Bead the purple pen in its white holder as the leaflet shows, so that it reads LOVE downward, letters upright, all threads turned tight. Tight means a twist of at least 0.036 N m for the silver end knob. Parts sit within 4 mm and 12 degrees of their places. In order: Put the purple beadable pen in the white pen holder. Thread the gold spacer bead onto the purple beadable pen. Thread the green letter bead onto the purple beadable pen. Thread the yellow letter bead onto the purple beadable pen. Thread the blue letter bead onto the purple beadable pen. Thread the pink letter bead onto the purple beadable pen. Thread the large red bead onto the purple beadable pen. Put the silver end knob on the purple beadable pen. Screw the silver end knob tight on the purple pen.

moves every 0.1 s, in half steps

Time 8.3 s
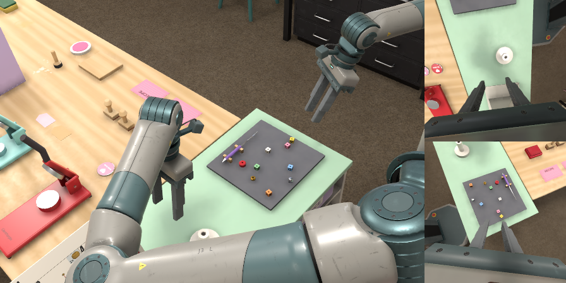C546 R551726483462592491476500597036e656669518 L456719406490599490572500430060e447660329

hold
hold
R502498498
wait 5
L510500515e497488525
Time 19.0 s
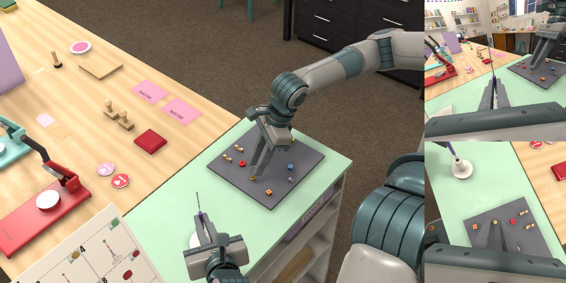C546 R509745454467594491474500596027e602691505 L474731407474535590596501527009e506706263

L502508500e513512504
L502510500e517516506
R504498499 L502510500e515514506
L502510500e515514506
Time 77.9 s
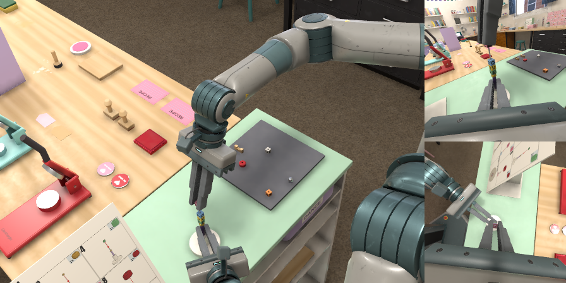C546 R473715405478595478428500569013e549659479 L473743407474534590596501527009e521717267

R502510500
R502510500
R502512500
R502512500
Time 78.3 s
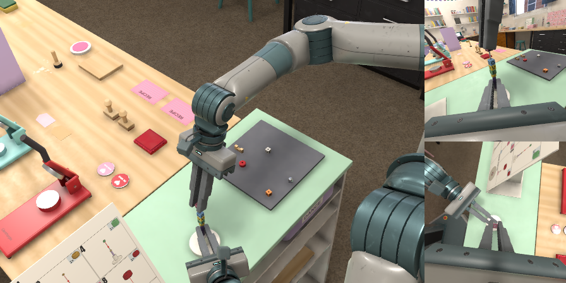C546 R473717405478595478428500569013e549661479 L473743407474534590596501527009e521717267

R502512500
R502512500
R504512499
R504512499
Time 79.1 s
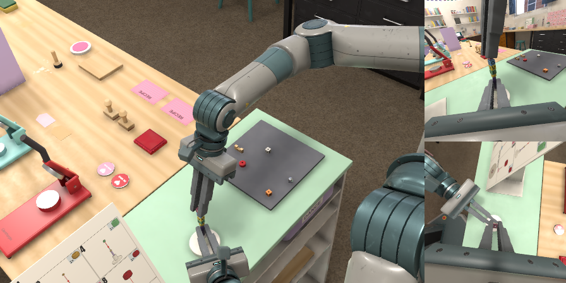C546 R473722405478595478428500569013e550663479 L473743407474534590596501527009e521717267

R502504500
hold
hold
R504500499500500500522
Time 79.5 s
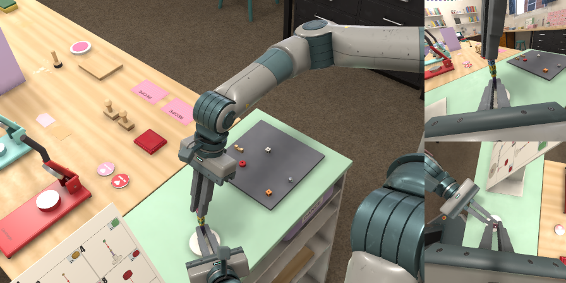C546 R473722405478595478428500569013e550663478 L473743407474534590596501527009e521717267

hold
hold
hold
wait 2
R514494514
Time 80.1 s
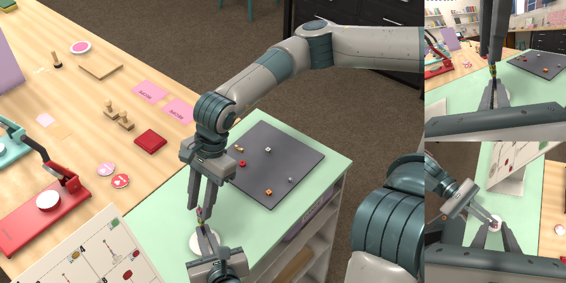C546 R473723405478595478428500569035e550664478 L473743407474534590596501527009e521717267

R531490532500502500500
R551488562500506500500
R567492588500512500500
R573508615498524502500
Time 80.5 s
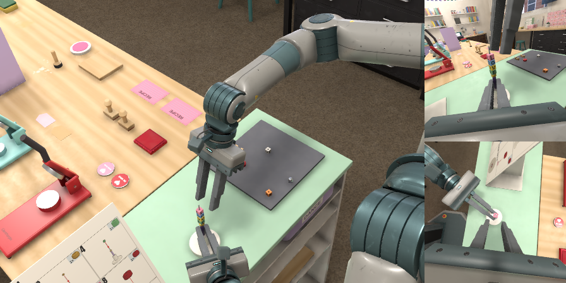C546 R479721413477595478430499571035e556663486 L473743407474534590596501527009e521717267

R573526633498536502500
R571540644498546502500
R567548648498550502500
R565554646498548502500
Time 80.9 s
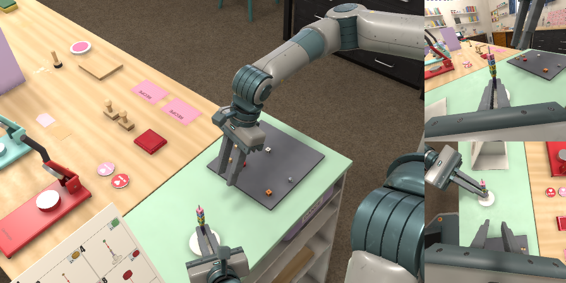C546 R491727435471594483448499585035e574668501 L473743407474535590596501527009e521717267

R561560645498546502500
R553564632498540502500
R545564617498534502500
R532558597500524502500
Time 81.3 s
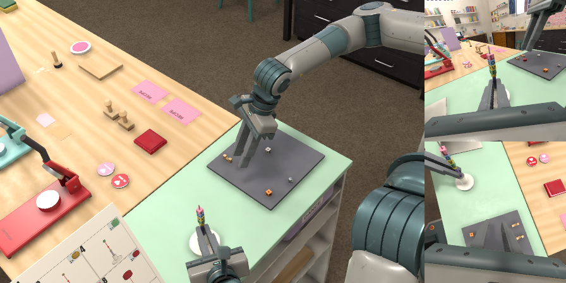C546 R499737457466594489469500595035e593674510 L473743407474535590596501527009e521717267

R525550575500518500500
R515538552500512500500
R511526535
R505514520
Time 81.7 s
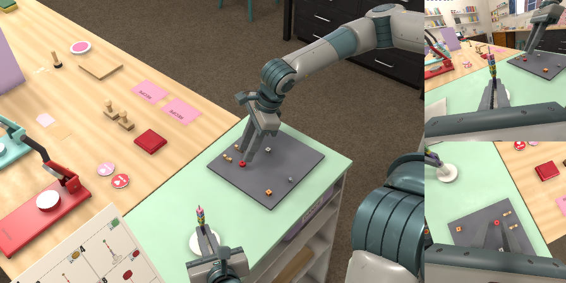C546 R502744467466594492477500597035e601677512 L473743407474535590596501527009e521717267

hold
hold
hold
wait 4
R498514498
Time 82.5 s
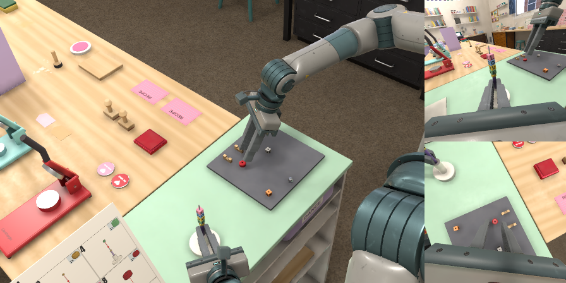C546 R503745468466594492478500597035e602677512 L473743407474535590596501527009e521717267

R492530497
R487544496
R485546496
R487538496
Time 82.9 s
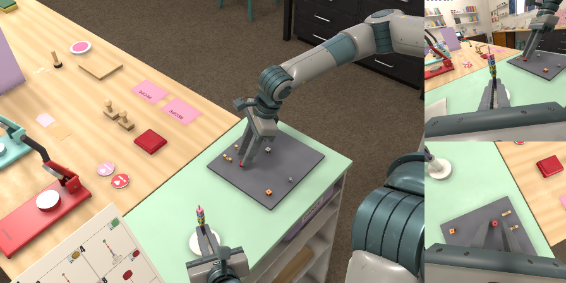C546 R501751468466594492478500597035e600680510 L473743407474535590596501527009e521717267

R492528497
hold
R500504500500502502466
R502500500
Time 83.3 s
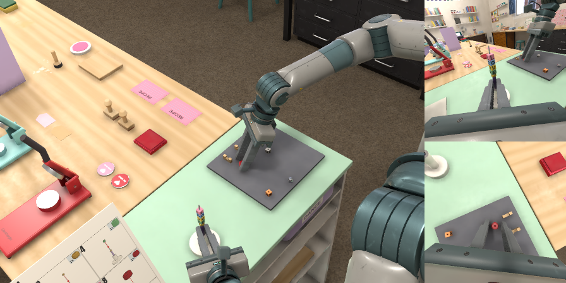C546 R499754467466594492478500598033e599682509 L473743407474535590596501527009e521717267

hold
R502498500500500500500
hold
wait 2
R502480498e493484505
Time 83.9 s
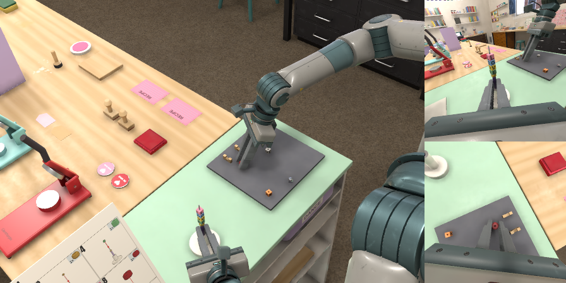C546 R500754467465593492478500598019e599682509 L473743407474535590596501527009e521717267

R499458494500498500500
R490430475500490500500
R483410450500482500500
R473396421500472500500
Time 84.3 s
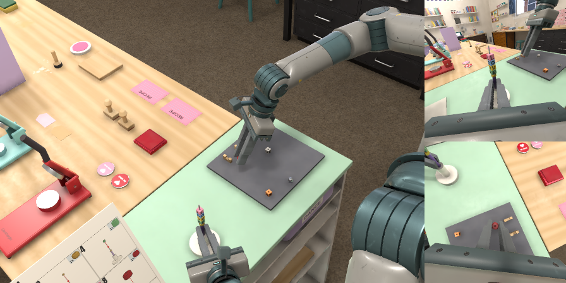C546 R498744463466593490473500596019e597677510 L473743407474535590596501527009e521717267

R466388400500466500500
R462384388500462500500
R459384383500460500500
R457388381500460500500
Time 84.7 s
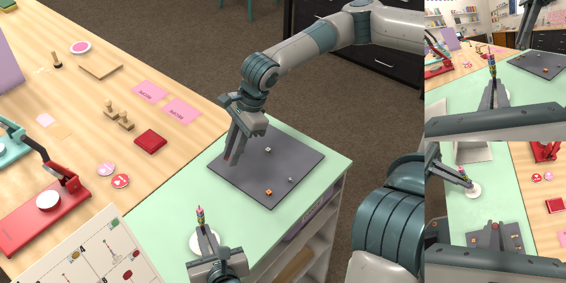C546 R491725445468593484453499588019e583669507 L473743407474534590596501527009e521717267

R456396377500460500500
R452414371500462500500
R449434364500466500500
R449462368498472500500
